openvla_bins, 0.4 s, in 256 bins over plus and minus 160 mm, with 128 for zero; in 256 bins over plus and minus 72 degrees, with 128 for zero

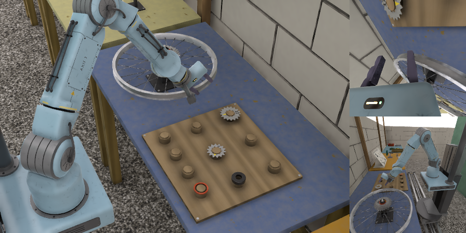R 78 -90 1629, 56 40 73, -72 67 18, 52. Base. Camera 1949, -1 -74 -67

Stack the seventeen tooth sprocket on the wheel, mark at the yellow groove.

162 178 130 135 142 118 184 128 128 128
